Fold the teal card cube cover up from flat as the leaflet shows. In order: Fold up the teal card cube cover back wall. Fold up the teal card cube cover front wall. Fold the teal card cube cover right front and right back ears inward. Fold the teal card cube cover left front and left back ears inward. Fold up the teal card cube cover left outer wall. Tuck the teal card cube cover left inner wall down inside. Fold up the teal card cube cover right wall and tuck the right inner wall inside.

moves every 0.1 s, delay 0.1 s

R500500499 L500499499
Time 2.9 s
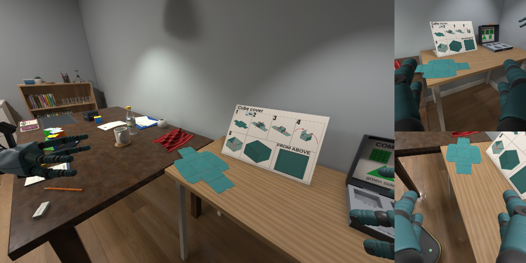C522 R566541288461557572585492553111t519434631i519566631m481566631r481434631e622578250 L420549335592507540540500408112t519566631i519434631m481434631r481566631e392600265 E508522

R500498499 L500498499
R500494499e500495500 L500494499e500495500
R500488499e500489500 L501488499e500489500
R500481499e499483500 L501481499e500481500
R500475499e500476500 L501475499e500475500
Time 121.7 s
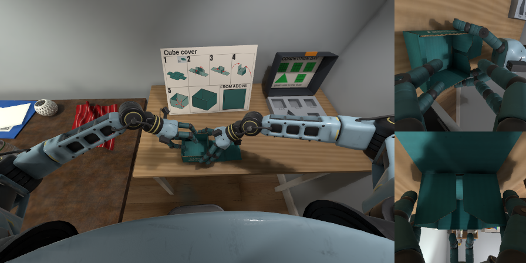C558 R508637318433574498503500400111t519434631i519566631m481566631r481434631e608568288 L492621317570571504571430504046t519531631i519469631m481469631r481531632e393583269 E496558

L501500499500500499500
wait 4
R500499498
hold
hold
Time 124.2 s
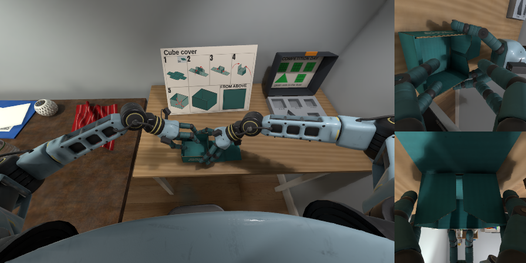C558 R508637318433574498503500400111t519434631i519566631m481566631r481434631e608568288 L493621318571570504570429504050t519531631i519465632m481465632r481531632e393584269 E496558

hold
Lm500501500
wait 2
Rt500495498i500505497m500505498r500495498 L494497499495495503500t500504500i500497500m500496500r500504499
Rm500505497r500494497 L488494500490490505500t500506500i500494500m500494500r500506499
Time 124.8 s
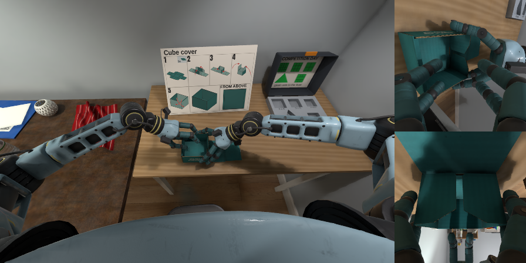C558 R508637318433574498503500400111t519434631i519566631m481566631r481435631e608568288 L493621318571570504570429504046t519531631i519469631m481469631r481531632e393584269 E496558

Rt500492495i500508495m500508495r500491495 L484493500486485507500t500507500i500493500m500493500r500507500
Rt500495497i500505497m500505497r500494497 L484493500485484508500t500505500r500505500
Rt500493495i500508495m500507495r500492495 L486495500485483508500t500506500i500493500m500493500r500506500
Rt500494496i500506496m500506496 L488497500484482507500t500505500r500506500
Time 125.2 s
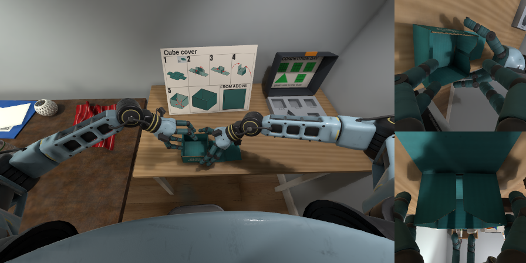C558 R508637318433574498503500400111t519427627i519573627m481573627r481427627e608568288 L489619318566575504572435521059t519538631i519463631m481462631r481538631e392582269 E496558

Rt500495497i500506496m500506496r500495496 L491499500484481505500t500507500i500492500m500492500r500508500
R502498499t500499500i500502499m500502499r500499499 L492500499485480503500
R513491499500500499500 L492501499485479503500t500507500i500492500m500492500r500507500
R527482500t500505503i500495503m500495503r500504503 L493502498485479503500
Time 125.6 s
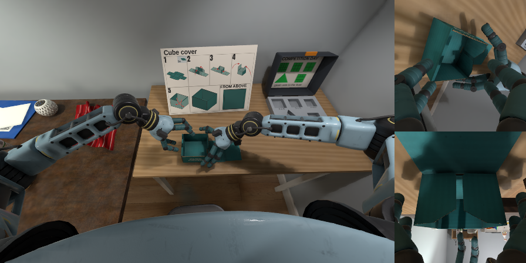C558 R508637318433574498503500400111t519421623i519579623m481579623r481421623e608568288 L486619318561579503569445546074t519545631i519455631m481455631r481545631e391580270 E496558

R539473501500500498500i500493504m500492504r500506503 L494503499485479503500t500507500i500492500m500493500r500508500
R545470501500499499500t500506504m500494504r500504503 L495504499486479503500t500506500m500494500
R540474500503496500500t500505503i500495503m500495503r500504503 L495504499486479502500t500507500i500492500m500492500r500508500
R532481500506492500500t500505503i500496503m500496503r500503503 L496505499486479502500t500506500r500506500
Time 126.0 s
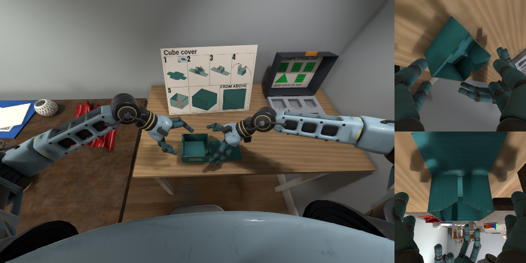C558 R518631319434575498503500400111t519426626i519574626m481573627r481426626e615563281 L484620318558581504557456569090t519553631i519447631m481447631r481553631e391580269 E496558

R522489499509489501500t500505503i500496503m500495503r500505503 L497505499485480502500t500507500i500493500m500493500r500507500
R516493499511487501500t500505503i500495503m500495503r500507504 L498505499485480502500t500506500i500494500m500494500r500506500
R511496499512486501500t500505502i500493502m500494502r500508503 L499505499485480500500t500506500i500494500m500494500r500506500
R510497500513485501500t500506501i500493501m500494501r500507502 L500506499485479498500t500505499i500494499m500494499r500506499
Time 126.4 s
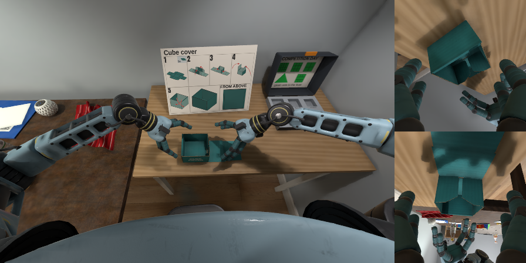C558 R526626319434575498513508401111t519432630i519569630m481568630r481431630e619560275 L482622318556583503540470586107t519562631i519439631m481439631r481561631e391580270 E496558

R508498500514485501500t500505500m500495500r500506500 L501507499486479496500t500505499i500495499m500495499r500505499
R508498499514485501500t500509500i500495500m500490500r500510500 L502508499486479495500t500505498i500494498m500494498r500506498
R509499499514485501500t500504500i500495500m500495500r500504500 L503510499486480495500t500505497i500495497m500495497r500505497
R510499499514485501500t500509500i500489500m500491500r500509500 L505513499486480495500t500503498
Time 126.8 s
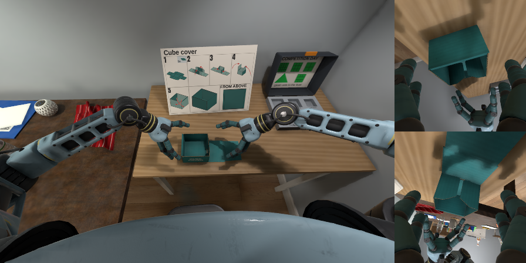C558 R529625319433574498528523407105t519440631i519562631m481560631r481440631e621560273 L483624318557582503519484597112t519569630i519432630m481432630r481568630e391582268 E496558

R511500500514484501500t500504500i500495500m500496500r500504500 L512524499488484493500i500498499
R513502500514484501500t500509500i500491500m500491500r500509500 L518534500491488492500t500499500i500500501m500500501r500500501
R514504500515484501500t500504500i500495500m500496500r500504500 L519535499495493492500t500495502i500506503m500506503r500494503
R515506500515484501500t500509500i500490500m500491500r500509500 L516529499498496494500t500496503i500505503m500503502r500497502
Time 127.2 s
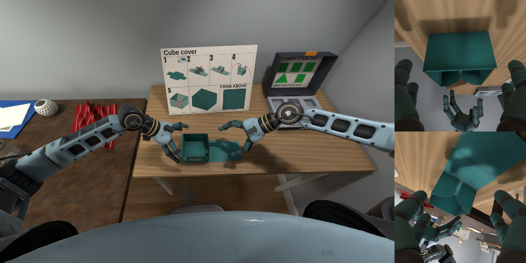C558 R533625319433574498543537418088t519449631i519553631m481552631r481447631e622559270 L486630318563578503499497600112t519571628i519429628m481429628r481571628e393586267 E496558

R515507499515484501500t500502500i500496500m500496500r500504500 L510518499t500498501i500506502m500504501r500496501
R515507499515484501500t500506500i500490500m500490500r500510500 Lt500494502i500512504m500511504r500489504
R515508499515484501500i500495500m500496500r500504500 Lt500499501i500499500m500501501r500500501
R515509500515484500500t500509500i500491500m500491500r500509500 Lt500501500i500497499m500498500r500502500
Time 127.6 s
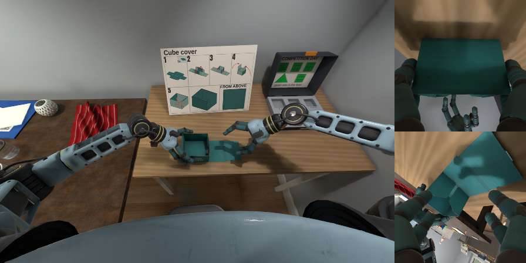C558 R537627319432573498556550433073t519455632i519545631m481545631r481455631e623559268 L490637318567575503496499600112t519566630i519436632m481435631r481565631e396590266 E496558

R514510500515484501500t500502500i500496500m500496500r500503500 Li500495499r500503499
R514510500516484501500t500505499i500490499m500490499r500510499 Li500498499m500498499
R513510500516484501500t500504500i500495500m500495500r500505500
R513511499516484501500t500510500i500490500m500491500r500509500
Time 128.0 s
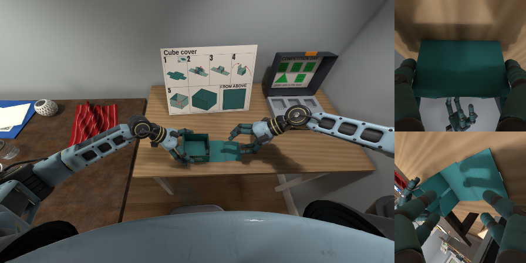C558 R542630320431573497565560453059t519461631i519537631m481537631r481462631e623559266 L490638318567575503496499600112t519567631i519433631m481433631r481567631e396590266 E496558

R512511499516484501500t500510500i500495500m500495500r500505500
R512513499516484502500t500509500i500490500m500490500r500510500
R512513499515484502500i500495500m500495500r500505500
R512514499515484502500t500505500i500495500m500495500r500505500 Lt500495501i500505501m500505501r500496501
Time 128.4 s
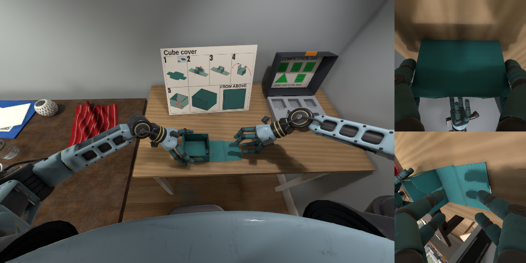C558 R546634320431572498570567476039t519473631i519528631m481529631r481471631e623560265 L490638318567575503496499600112t519567631i519433631m481433631r481567631e396590266 E496558

R510513499513486501500t500506500i500495500m500495500r500506500 Lt500496501i500506502m500506502r500493502
R507510500511489501500m500495500 Lt500497500i500504500m500503500r500496500
R505507500507493500500t500503499i500495499m500495499r500505499 Lt500497501i500505502m500505502r500496502
Rt500507498i500489497m500489497r500511497 Lt500492503i500513504m500513504r500489504
